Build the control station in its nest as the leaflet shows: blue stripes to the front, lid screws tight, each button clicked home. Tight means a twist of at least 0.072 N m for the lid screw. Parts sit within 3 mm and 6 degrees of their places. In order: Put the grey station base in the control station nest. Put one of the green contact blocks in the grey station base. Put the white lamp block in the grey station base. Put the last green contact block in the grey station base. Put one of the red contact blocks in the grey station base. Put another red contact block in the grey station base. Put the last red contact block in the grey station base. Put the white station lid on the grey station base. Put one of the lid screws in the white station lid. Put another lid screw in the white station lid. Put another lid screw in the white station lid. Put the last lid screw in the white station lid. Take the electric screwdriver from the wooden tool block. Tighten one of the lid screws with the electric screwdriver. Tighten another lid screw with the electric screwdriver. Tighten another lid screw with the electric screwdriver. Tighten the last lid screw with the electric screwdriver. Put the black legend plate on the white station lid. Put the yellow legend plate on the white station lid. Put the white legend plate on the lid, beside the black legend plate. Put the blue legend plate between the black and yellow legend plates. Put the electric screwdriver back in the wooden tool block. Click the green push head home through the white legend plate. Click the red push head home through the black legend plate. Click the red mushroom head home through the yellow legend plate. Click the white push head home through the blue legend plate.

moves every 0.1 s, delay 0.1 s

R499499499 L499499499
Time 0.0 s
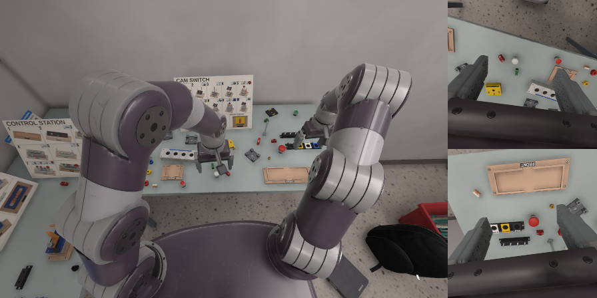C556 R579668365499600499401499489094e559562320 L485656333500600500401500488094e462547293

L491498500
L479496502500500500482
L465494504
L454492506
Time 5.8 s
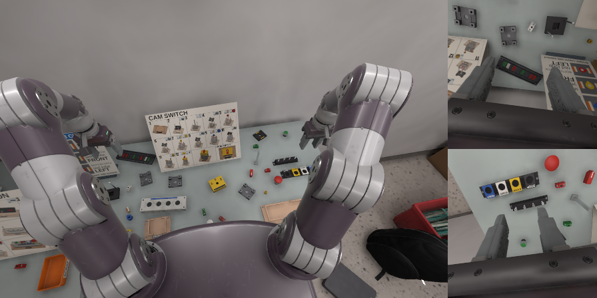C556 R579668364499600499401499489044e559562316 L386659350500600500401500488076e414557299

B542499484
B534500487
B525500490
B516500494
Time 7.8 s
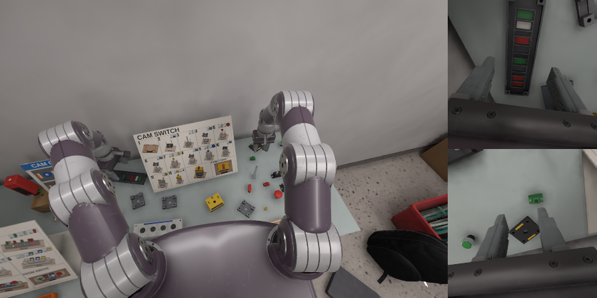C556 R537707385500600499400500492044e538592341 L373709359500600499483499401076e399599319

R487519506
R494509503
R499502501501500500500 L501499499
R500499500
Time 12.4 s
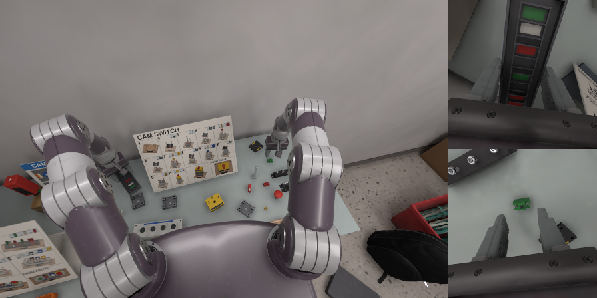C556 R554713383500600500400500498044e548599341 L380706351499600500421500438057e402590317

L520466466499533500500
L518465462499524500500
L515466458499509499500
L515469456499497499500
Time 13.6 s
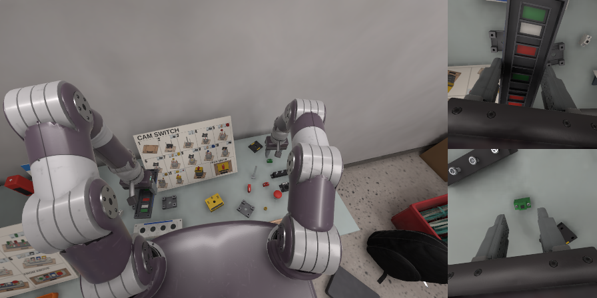C556 R554714383500600500400500498044e548600342 L421686324499600499400499500057e427561307

L553514514501523499500e538516518
L552515515501523499500e539517517
L551516517500522499500e539518515
L551516517500523499500e539520513
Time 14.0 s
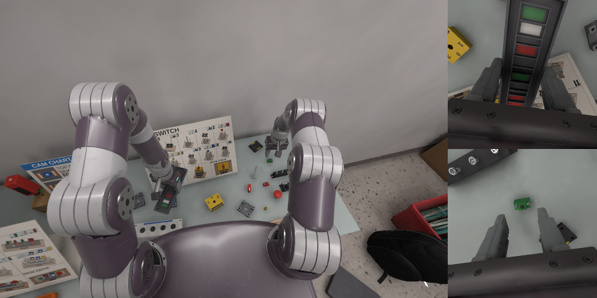C556 R554713383500600500400500498044e548599341 L443692330499600500406499533057e443566314

L551516518500524499500e538520511
L550516518501523499500
L548516517501522499500
L544514515501521499500
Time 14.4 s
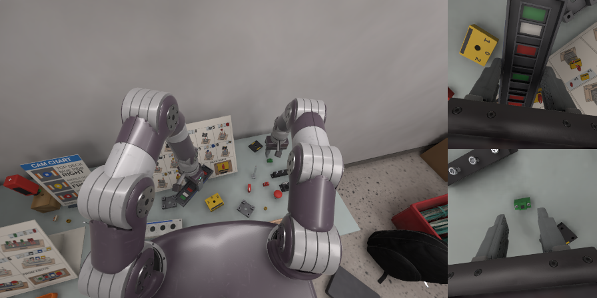C556 R554713383500600500400500498044e548599341 L464699337499600499422499562057e459574319

R499499499 L533511512500516499500
L522507508500510499500
L511503504501505499500
hold
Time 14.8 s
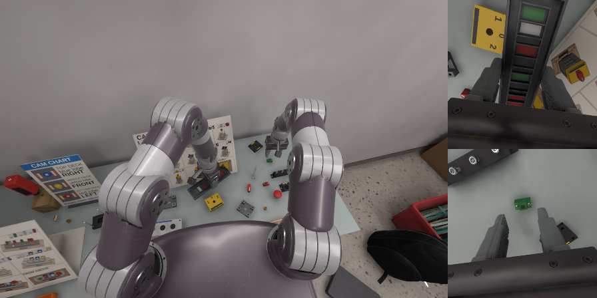C556 R554713383500600500400500498044e547599341 L478704343499600499439500579057e469581320

hold
L499499499
hold
hold
R499499499 L498499499
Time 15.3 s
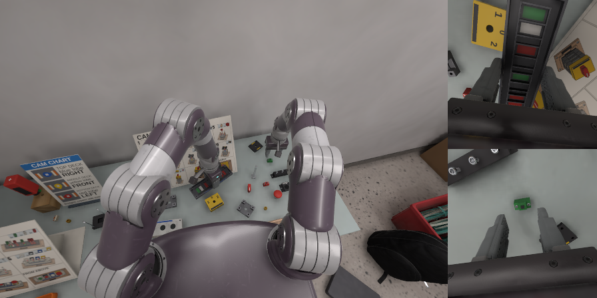C556 R554713383500600500400500498044e547599341 L479704343499600500440500580057e470582320

R498499499
L498499499
hold
hold
hold
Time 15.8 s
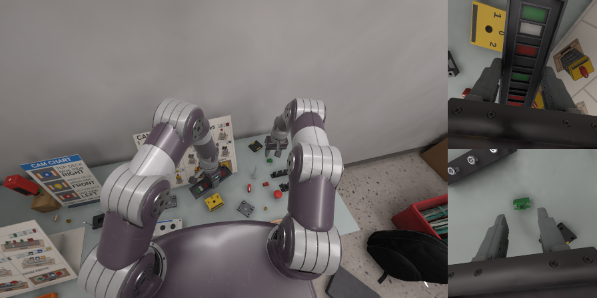C556 R554713383500600500400500498044e547599341 L479704343499600500440500580057e469582320

R499507496500501500500
R499515494
R499519495
R499517497
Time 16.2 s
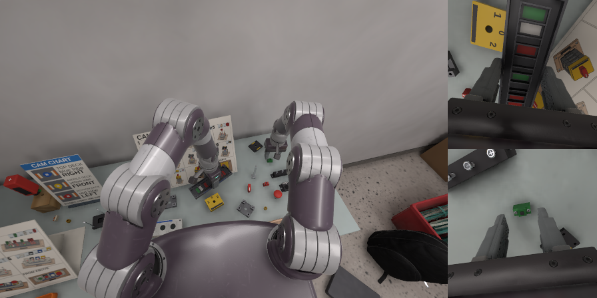C556 R554718382500600500400500499044e547602342 L479704343499600500440500580057e469582320

R499515498
R499512499
R499506499
hold
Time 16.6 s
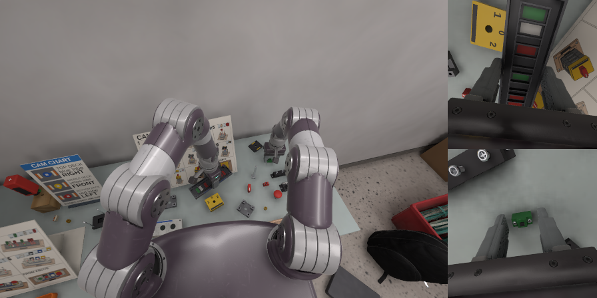C556 R553724381500600500400500499044e547608342 L479704343499600500440500580057e469582320

hold
R500498499500500500460
R500499499500500500460
R499499499500500500473
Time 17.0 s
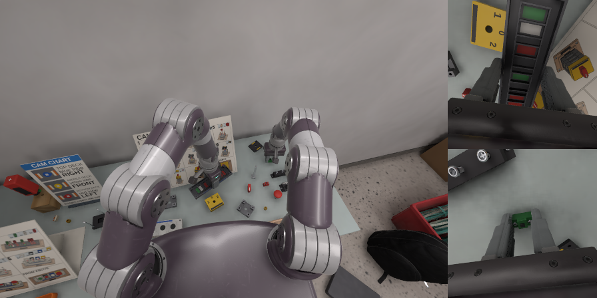C556 R554724381500600500400500499027e548608343 L479704343499600500440500580057e469582320

hold
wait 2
R499495499
R499490499
R500483499
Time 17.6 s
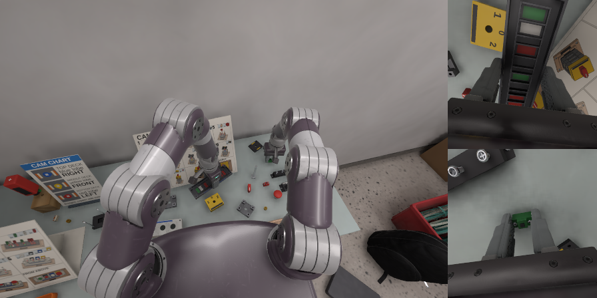C556 R553724381500600500400500499027e547608342 L479704343499600500440500580057e469582320

R499478499500502500500
R496473499500508500500
R494472499500514500500
R494477499500515500500
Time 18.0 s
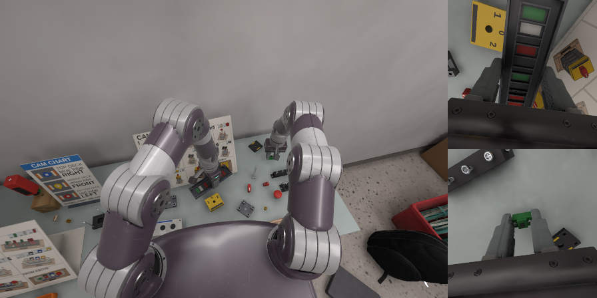C556 R553715381500600500400500504027e547600341 L479704343499600500440500580057e469582320

R494484498500513500500
R496492499500508500500
R498497499
hold
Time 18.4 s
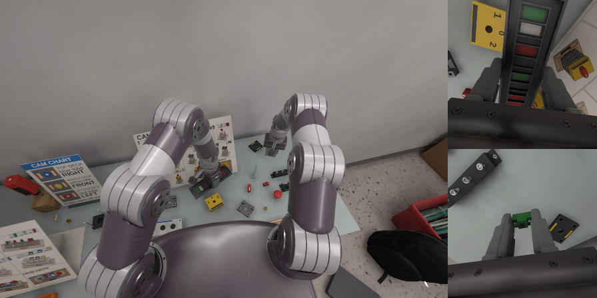C556 R551709381500600500403500522027e546594340 L479704343499600500440500580057e469582320

hold
B497499497
B489497489
B477493477
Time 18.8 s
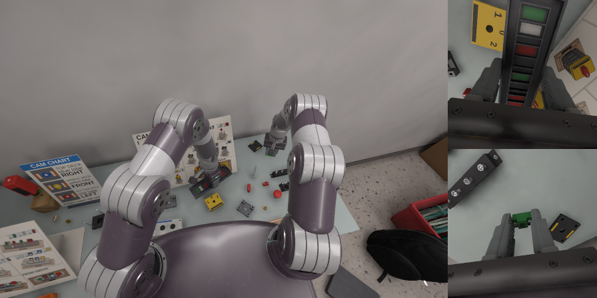C556 R551709381500600500403500522027e546594340 L479705343499600500440500580057e469582319

B464490465
B453487455
B445485448
B440484443
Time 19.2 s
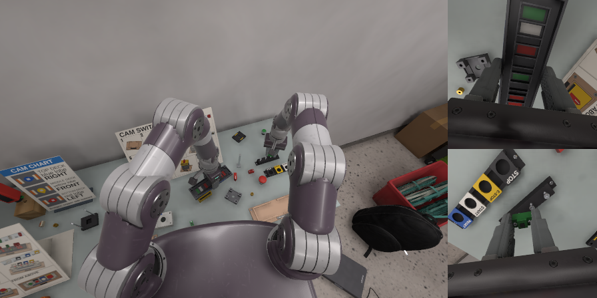C556 R551708380500600500403500522027e543593342 L479704342499600500440500580057e467581321

L499500500 B438485440
B439485441
B443485445
B450487451
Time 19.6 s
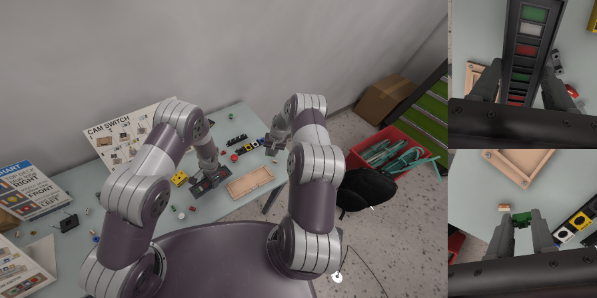C556 R551708381500600500403500522027e542594344 L478704343499600500440499580057e466582323

B458489459
B470492470
B482495483
L497500502499500499500
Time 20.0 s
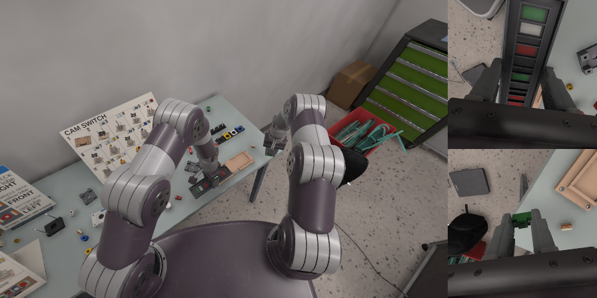C556 R550708383500600501403499522027e543594344 L478704345499600501440499580057e467582323

hold
hold
hold
hold
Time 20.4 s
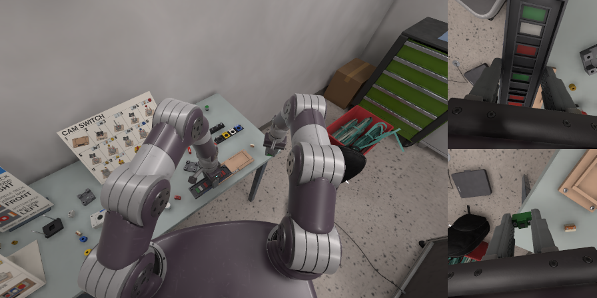C556 R551709381500600500403500522027e546594339 L479705343500600499440501580057e469582319

hold
hold
hold
hold
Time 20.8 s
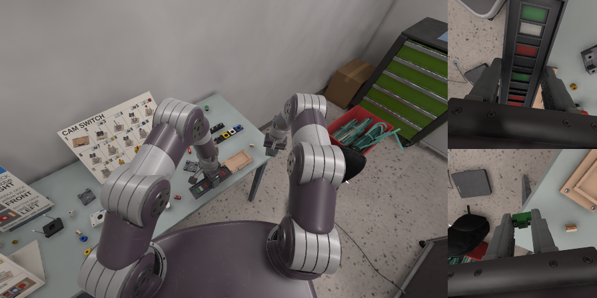C556 R551708381500600500403500522027e545594340 L479704344500600500440500580057e469582321

hold
L510498503
L523497507
L535498513
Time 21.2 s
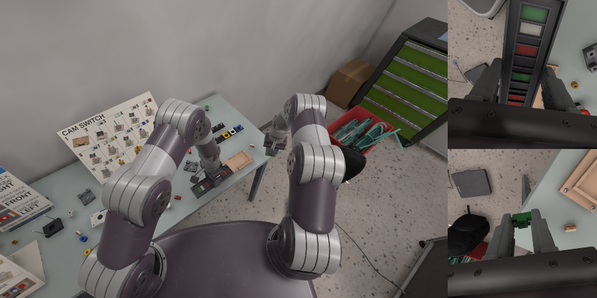C556 R551708381500600500403500522027e546594340 L482704345500600499440500580057e470582320

L543499518
L547504519
L546509518
L542513516
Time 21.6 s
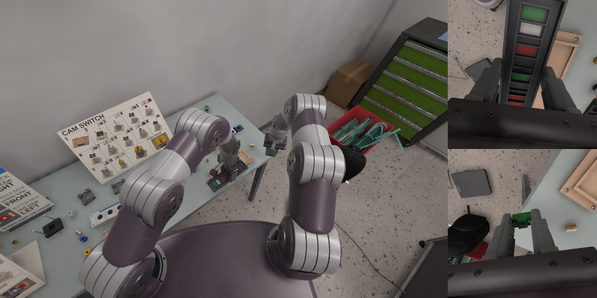C556 R551709381500600500403500522027e545594340 L500706352499600499440500580057e479588319

L537514514
L527511510
L517507506
L508503503
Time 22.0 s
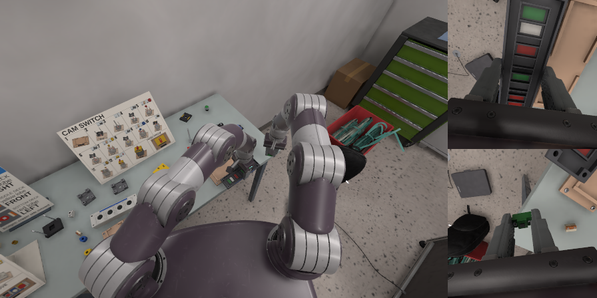C556 R551709381500600500403500522027e545594340 L514711357499600499440500580057e487602319

hold
hold
hold
L499499499
hold
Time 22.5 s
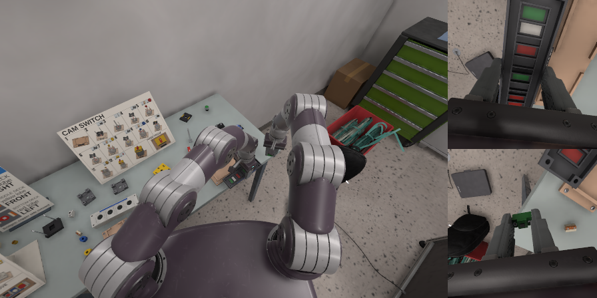C556 R551709381500600500403500522027e545594340 L516712358500600500440500580057e488604319

L496501503
L490503509
L484505516501501500500
L481507521
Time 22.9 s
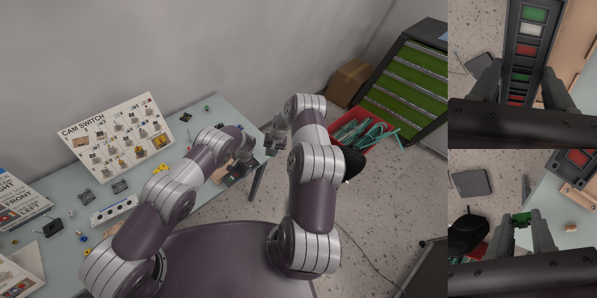C556 R551709381500600500403500522027e545594340 L513713361500600499440500580057e486605321

L480508522
L480508522
L481508520
L484509516
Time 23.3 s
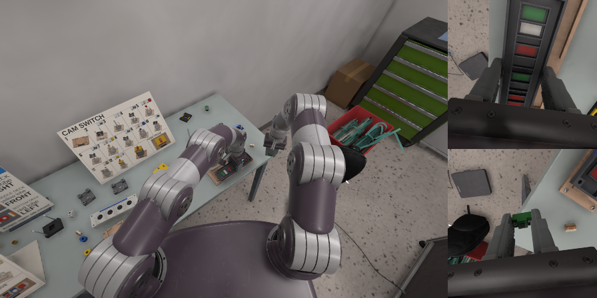C556 R551709381500600500403500522027e545594340 L505717371500600500441500581057e481612325

L489509510
L495508504500501500500
L498506501
L499505499
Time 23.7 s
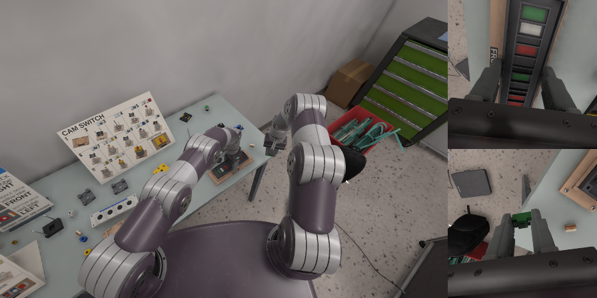C556 R551708381500600500403500522027e545594340 L502721375499600499441500581057e478620327

L499505500501500499500
hold
hold
hold
L499499499500500500500
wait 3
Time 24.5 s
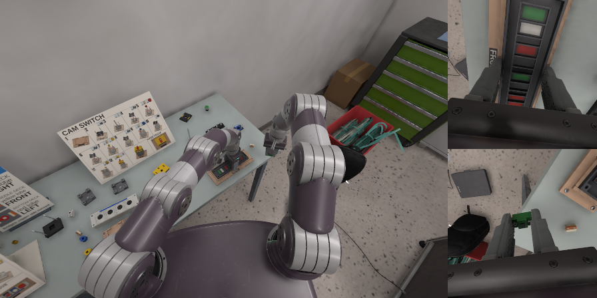C556 R551709381500600500403500522027e545594340 L502723375500600500441500581057e477622327

L499499499500500500513
hold
hold
hold
L499497498
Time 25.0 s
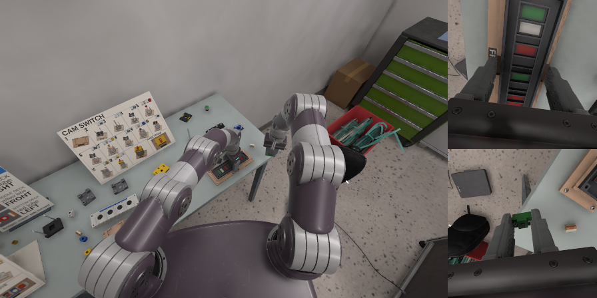C556 R551709381500600500403500522027e545594340 L502723375500600500441500581070e477622326

L499494498
R495498498500502500500 L499489498
R486496497500506500500 L499483498
R474494496500511500500 L492481496500501500500
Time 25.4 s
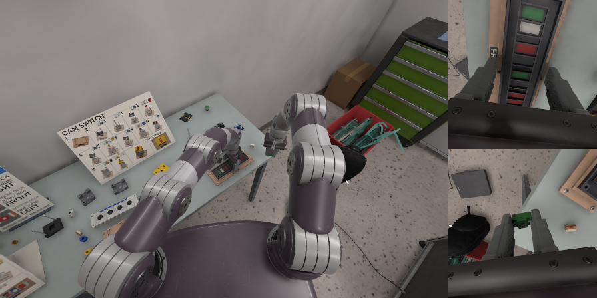C556 R550708381500600500403500524027e545594340 L502720375500600500441500581070e477619327

R461493495500516500500 L476485491500502500500
R453494495500519501500 L460490486500503500500
R450497495500520501500 L452492483500503500500
R451500495500520501500 L449492481500503500474
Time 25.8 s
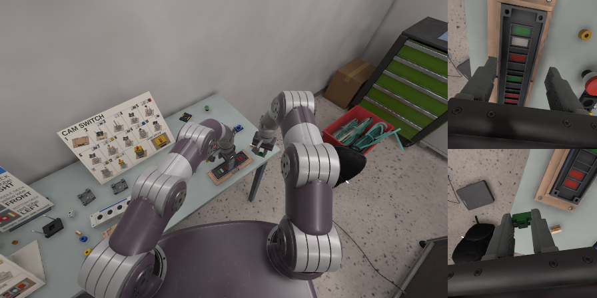C556 R536706380500600500410500544027e535591339 L493715372500600500443500582070e473607328

R452504495500520501500 L449492481500503500500
R453508495500520501500 L449493481499504501500
R457510495500518501500 L448493481499504501500
R464510496500515501500 L448493481500503501500
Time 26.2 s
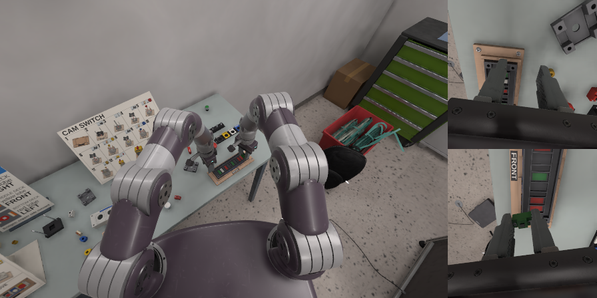C556 R516708378500600500427501569027e523593339 L472712365501600500447500585044e462595329

R474508496500511501500 L448494481500503501500
R484504497501507500500 L448495481499504501500
R493501498 L448495482499504501500
R499500499500501501500 L448495482500503501500
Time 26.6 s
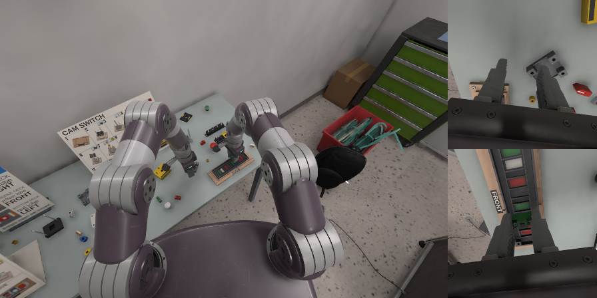C556 R504712377500600500440500580027e515597338 L450709357501600500452500588044e448588328

L448496481500503501500
R501499500500500500500 L449497482500504501500
L448498481499504501500
R500499499 L448499481499503501500
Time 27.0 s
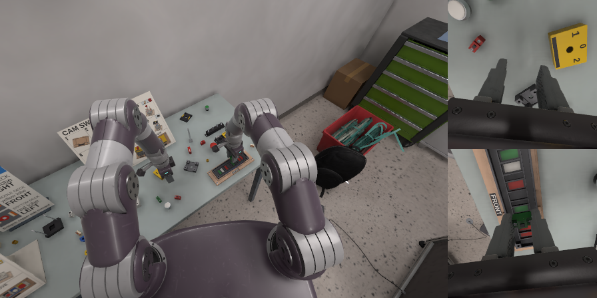C556 R504712377500600500441500581027e515597338 L428708350501600501456500590044e431585325

L448499482500503501500
L448500482500504501500
L448501481500504501500
L448502481500503501500
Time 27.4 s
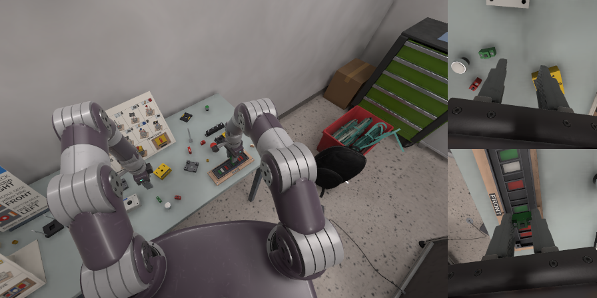C556 R504712377500600500441500581027e515597338 L406708342501600500461500592044e415584320

L448502482500503501500
L447502482500504501500
L448502481500504501500
L448502481500503501500
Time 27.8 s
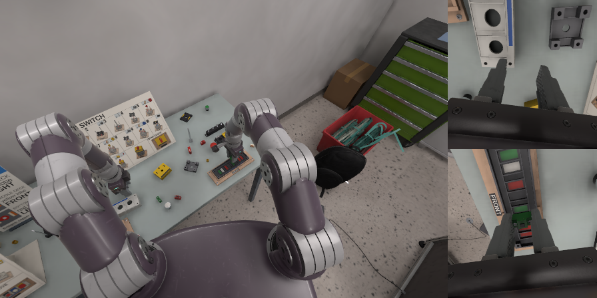C556 R504712377500600500441500581027e516597338 L384709335501600501466500594044e400587313

L448503481500503501500
L449503481499503501500
L449503481499504501500
L448503482500504501500
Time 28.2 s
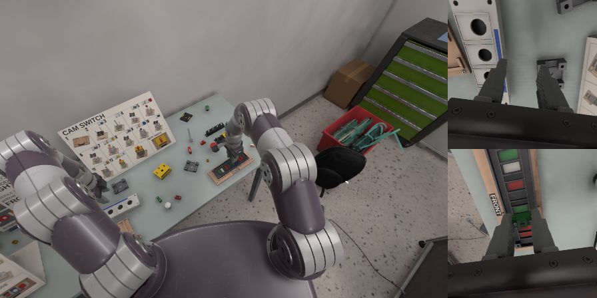C556 R504712377500600500441500581027e516597338 L363710327501600500471500596044e387592304

L448503482500504501500
L450503482500503501500
L453503482500503502500
L459502484500503502500
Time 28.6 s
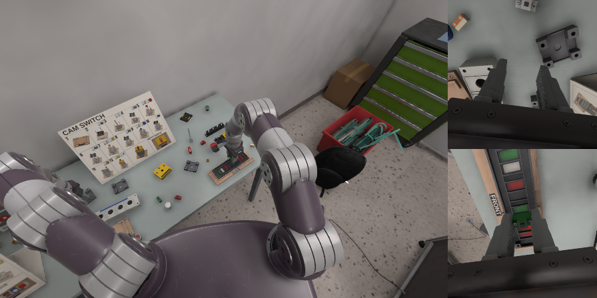C556 R504712377500600500441500581027e516597339 L341712320502600500476500597044e378601296

L470501489500502501500
L482501493500501501500
L492500497
hold
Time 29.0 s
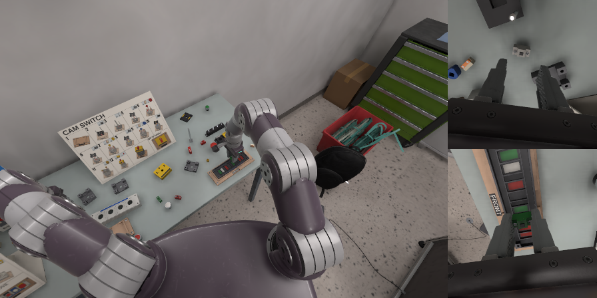C556 R505712377500600500441500581027e516597339 L328713316501600500479500598044e373609291

hold
L501499499
hold
hold
R502499499 L502498499
